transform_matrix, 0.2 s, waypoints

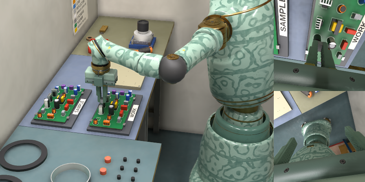R 402 -129 301, 0 0 -100, 0 -100 0, 110. L 454 497 66, 0 -1 -100, -98 -20 0, 9. Base. Camera -228 1787 953, 33 -80 -51, -92 -39 1
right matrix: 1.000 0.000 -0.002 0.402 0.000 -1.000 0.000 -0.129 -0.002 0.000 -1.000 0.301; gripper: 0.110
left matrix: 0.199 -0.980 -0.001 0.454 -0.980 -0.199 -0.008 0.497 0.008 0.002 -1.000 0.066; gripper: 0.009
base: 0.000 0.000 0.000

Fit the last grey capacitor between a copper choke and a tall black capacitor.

right matrix: 1.000 0.000 -0.001 0.402 0.000 -1.000 0.000 -0.130 -0.001 0.000 -1.000 0.301
left matrix: 0.207 -0.978 0.001 0.450 -0.978 -0.207 -0.002 0.541 0.003 -0.001 -1.000 0.044; gripper: 0.000
